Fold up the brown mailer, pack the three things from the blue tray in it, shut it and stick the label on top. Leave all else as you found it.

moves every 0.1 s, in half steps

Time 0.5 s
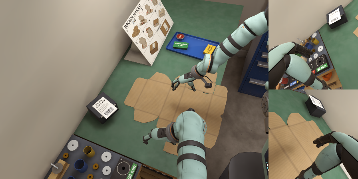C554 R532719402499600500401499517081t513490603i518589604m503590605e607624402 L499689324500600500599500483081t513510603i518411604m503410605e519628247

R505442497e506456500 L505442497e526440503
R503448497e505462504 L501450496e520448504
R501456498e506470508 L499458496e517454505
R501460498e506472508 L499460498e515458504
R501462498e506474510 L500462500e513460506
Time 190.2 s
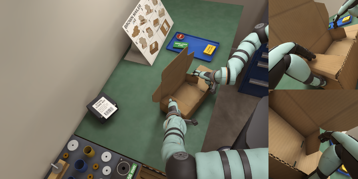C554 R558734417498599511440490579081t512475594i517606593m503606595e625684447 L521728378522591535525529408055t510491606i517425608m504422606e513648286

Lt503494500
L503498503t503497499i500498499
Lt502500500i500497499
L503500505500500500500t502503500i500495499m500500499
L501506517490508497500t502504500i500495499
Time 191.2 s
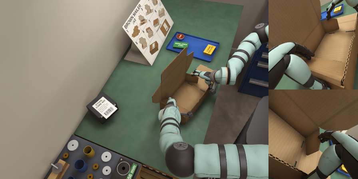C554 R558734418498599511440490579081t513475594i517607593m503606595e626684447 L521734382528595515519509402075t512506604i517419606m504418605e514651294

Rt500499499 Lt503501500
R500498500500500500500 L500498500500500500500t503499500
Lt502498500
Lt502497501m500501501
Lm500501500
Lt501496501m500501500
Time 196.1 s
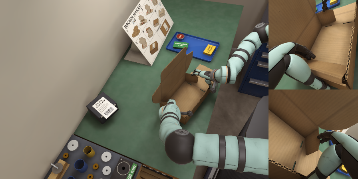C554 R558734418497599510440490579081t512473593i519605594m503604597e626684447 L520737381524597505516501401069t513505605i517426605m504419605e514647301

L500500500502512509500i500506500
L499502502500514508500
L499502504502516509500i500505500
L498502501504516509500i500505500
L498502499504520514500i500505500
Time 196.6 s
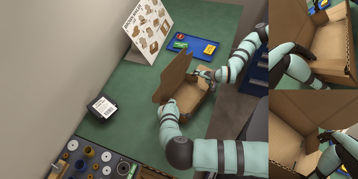C554 R558734418497599510440490579081t512473593i519605594m503604597e626684447 L519739382516599504501504400067t513506605i517434605m504419605e514653299

L501502498505526520500t500493502m500503501
L502502499506528523500
L502500499507530521500t500493501m500503500
L503500497507530521500
L501502496506528523500t500498500i500502500m500502500
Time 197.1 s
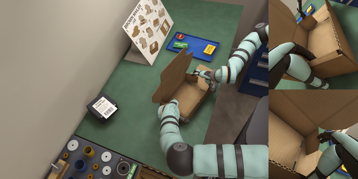C554 R558734418497599510440490579081t512473593i519605594m503604597e626684447 L518739382498600507473507404056t513498606i517437605m504422605e515657296

L501502496506528523500t500498500i500503500m500502500
L502502499507530521500e502512494
L502502499507530521500
L501502496507528521500t500499500i500503500m500501500
L501500496507524521500m500501500
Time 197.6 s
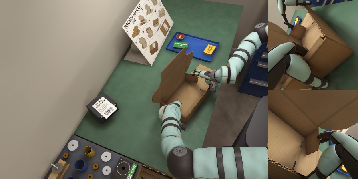C554 R558734418497599510440490579081t512473593i519605594m503604597e626684447 L518741382480597516446503416052t513496606i517439605m504424605e515661294

L501500496508518517500t500499499i500503499m500501500
L501500496510514515500t500498499i500503499m500502500
L501500496510510515500t500497500i500504499m500502500
L499500496511506513500t500495499i500505499m500504499
L501500496513504512500t500494499i500506499m500504499
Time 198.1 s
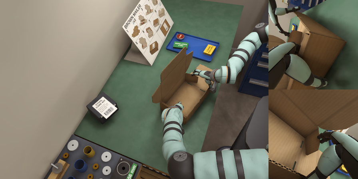C554 R558734418497599510440490579081t512473593i519605594m503604597e626684447 L517741381469591528436501423045t513492606i517442605m504427605e515662291

L501498496513502512500t500493499i500507499m500504500
L502498494510500509500t501490499i500510499m500507500
L503496497507500504500t501489499i500511498m500508500
L502494499t501488498i500512497m500509499
L502494499t500489497i500512497m500509499
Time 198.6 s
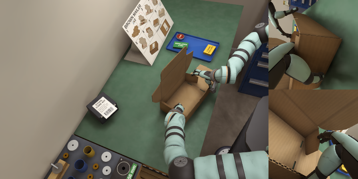C554 R558734418497599510440490579081t512473593i519605594m503604597e626684447 L517741381463586535435503424021t514478604i517452604m504437605e515663288

L504494499499500502500t500490497i500512497m500508499
Lt500491497i499511497m500507499
L502496499t501490497i499511496m500506499
Lt501487496i499513495m500505499
Lt501486496i499515495m500505500
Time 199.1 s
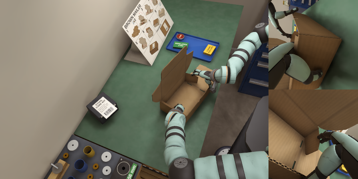C554 R558734418497599510440490579081t512473593i518605594m503604597e626684447 L517740381463586535435503424009t513474603i517457604m504448603e516663287

Lt502484495i499516494m500505500
Lt503481493i501518492m500505499
L503498497t503479493i499520491m500505499
L503496497t502478492i497521490m500504499
L503496497t502476490i496522488m500504499
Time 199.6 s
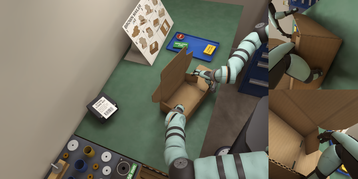C554 R558734418497599510440490579081t513473593i519605594m503604596e626684447 L517740381463586535435503424005t514474603i518458605m504455602e516663287

hold
Lt503473489i496522488
hold
L502500499t503472487i496523486
L502504499t503471487i496525486m500503499
L502506501501500502500
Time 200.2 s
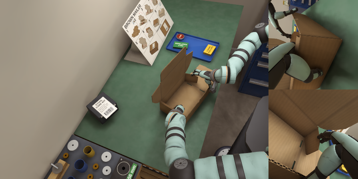C554 R558734418497599510440490579081t513473593i519605594m503604596e626684447 L517741380463586535435503424004t514473604i518458605m504456602e516664287

L502508501
L502508499
L502508499499502502500
Ri499499500m500501499
hold
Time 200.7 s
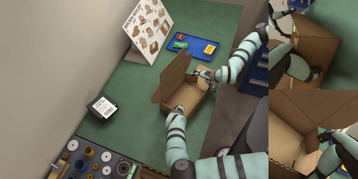C554 R558734418497599510440490579081t513473593i519605594m503604596e626684447 L517742380461585536435502424003t513474604i518459605m503457602e516665287

hold
R499500502i499496503m501498501 Li496525485m500501499
Rt500502500i499495503
Rt500503501 L502510499t504476490i497522488m500499501
Rt500502501 L502516499502502499500t503479492i497520489m500498501
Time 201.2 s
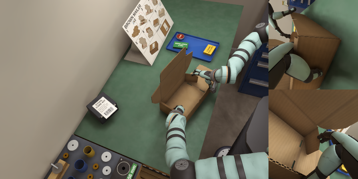C554 R558734418497599510440490579081t513473593i518605594m503604596e626684447 L517742380461585536435503424004t513474604i518459605m503456602e516665287

L501518498503502497500t503482493i497518490m500498501e499492518
L500518500t502483495i498515493m500499500e501500513
Lt502485495i498515493e502508507
Lt502486496i498514494
Rt500499499i499500500m500501499 Lt502486496
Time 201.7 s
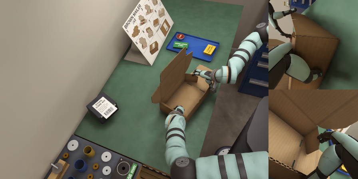C554 R558734418497599511440490579081t513474594i518604594m503604596e626684447 L517743380463585538435505425005t512474604i518458605m503455603e516664288

Lt502487496
Ri500497502m500499501 Lm500499500
Li499513494
Rt500502501i500495503 Lt503487497
Rt500502502m500498501 L501516498
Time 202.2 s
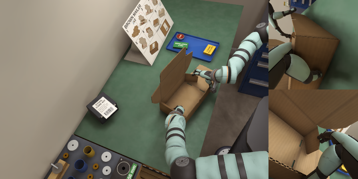C554 R558734418497599510440490580081t513473593i518605594m503604596e626684447 L517743380463585538434505425006t511475604i516459605m503454603e516664288

Rt500501501 L500522500t503487497e506518500
Ri500497502 L499524498i501511495e507524498
Le507526498
Ri499500500m500502499
hold
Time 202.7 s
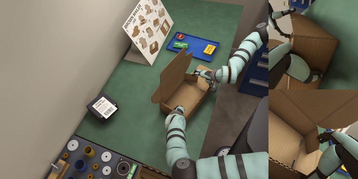C554 R558734418497599511440490579081t513474594i518604595m503603597e626684447 L517743381463585537434504425007t510477604i517461604m503454603e516666288

hold
Rt500499500i500496502m501498501
Ri500499500m501500499
R496492501t500502501i500496502m501498501
R496476501t500504502m500498501
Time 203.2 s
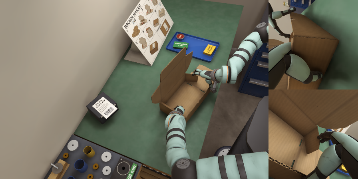C554 R558733418497599510440490580081t513474594i518604595m503604596e626684447 L517743381463585537434504425007t510477604i517461604m503454603e516666288

R496464501t500506503i500495503m500497501
R496462501t500499500i500501500m500501500
R496468499t500498499
R496484499i500503498
hold
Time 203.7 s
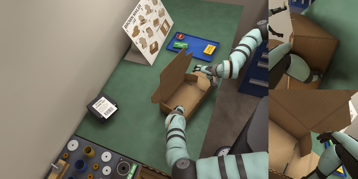C554 R558725419497599510440491580081t513476595i518603596m503604597e626681449 L517743381463585537434504425007t511477604i517461604m503454603e516666288

L496500499500500500500
hold
hold
hold
hold
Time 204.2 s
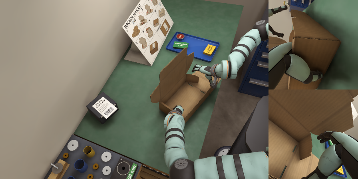C554 R557726419498599510440491580081t513475595i518604595m503604597e626681449 L516743381463585537435504424007t511477604i517461604m503454603e516666287

R504480499501500502500 L507510498502502501500
R502466499 L507518496502504501500e507520498
R501476498502500501500 L507518496e507522496
hold
hold
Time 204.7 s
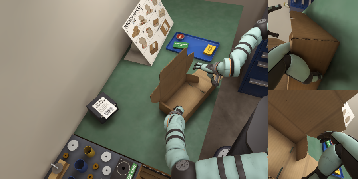C554 R558721418497599511440489579081t513475595i518604595m503604597e625680449 L517744381463585538434505425008t509478604i517462604m503454603e517667287

R500498500
hold
Rt500501501i499498502m500494502
Rt500505504i497494505m500471503
Rt500510506i496489507m501443486
Rt500512507i496487507m501443470
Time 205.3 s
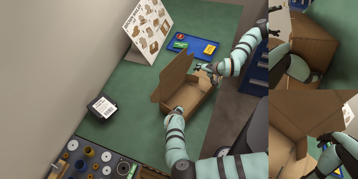C554 R558721419497599511440489579081t513480598i515599599m504573598e625680449 L517744381463585538434504425008t509478604i517462604m503454603e517667287

Rt500510505m501464465
hold
hold
Rm500499497
R502498501500498500500t500503501i500492502 L505514495t505481494i499511494m500501500
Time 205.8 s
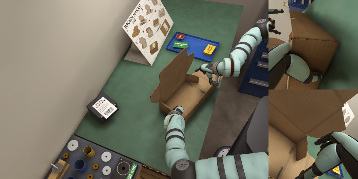C554 R558721419497599511440489579061t513490603i513589604m505537563e625680449 L517744381463585538434504425008t509478604i517462604m503454603e517667287

R509498498501486502500t500508501i500487495 L505512495t506472489i498517490m500504498
R517496499503472505500t500510498i500484490 L507510496t507468486i497520488m500505498
R521494500502466507500t500512492i500488487 L507508496
R523496498502466507500t500512487i500497493 L509506498
R523496498502466507500t500510488i500497496 L507504496i496522487
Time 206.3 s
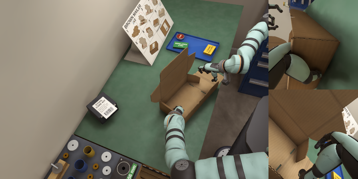C554 R562721419489599511424484563036t513505598i513570593m505537563e635676455 L516744381463585537434504425004t510475604i518460605m503457602e517667287

R523496498502466507500t499503500i500497498m500500499 L507502496
R521494500504466507500t500507503i501490497m500500497e545462523 L507500496
R523494498504466507500t499501499i500499500m501500500e544458521 L507498496
R523496498503466505500t500507495i500495499m500500499e548462516 L512498489502498501500
R523496498503466505500t500495498i500504501m500500501e549464512 L518498480502494501500e507514475
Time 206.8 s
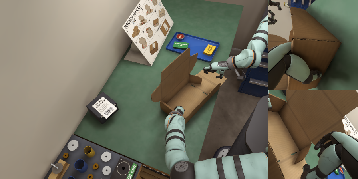C554 R568720419479597510409477534025t513513593i513564591m505537562e648666461 L517743380463585538434505425004t510475604i518460605m503457602e517668285

R523494498502466507500t500498498i500503500 L525500470500490500500e517538453
R523496498502466507500 L529500463500486500500e528560437
R521496498502466507500 L528498460501482502500e534560437
R521496498502466507500 L525498461501484502500m501503498e536550446
R521494498502466507500t500500499 L518498474500488500500
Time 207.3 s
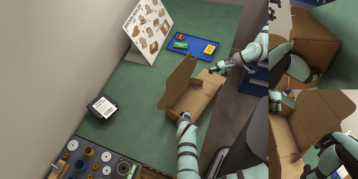C554 R573719419471595505404470502029t513511591i513567591m505537562e660656463 L524743371458585533445505417004t511475604i518460605m503457602e525680270

R521496500503466505500 L510498486
R523498500503466505500 L506500493499498502500
R523496500500466506500
R521496498500464506500
R521494500502464507500 L501498498
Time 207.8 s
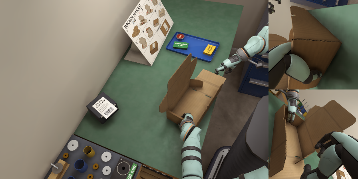C554 R579718419465594497410466473029t513511590i513567591m505537562e669649462 L525743369457585531448504415004t510475604i518460605m504457602e527683268

R521494498502466507500
R521496498503466505500
R521496498503466505500
R521496500502468507500
R513496499501480504500
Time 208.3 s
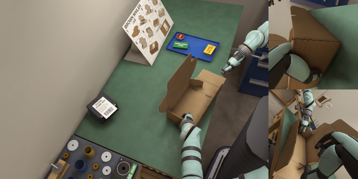C554 R585718419462591487428462442029t513511590i513567591m505537562e674647461 L525743369457585531448504415004t511475604i518460605m504457602e527682268

hold
R501498498
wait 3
R501496496
R504496495 L501500498
hold
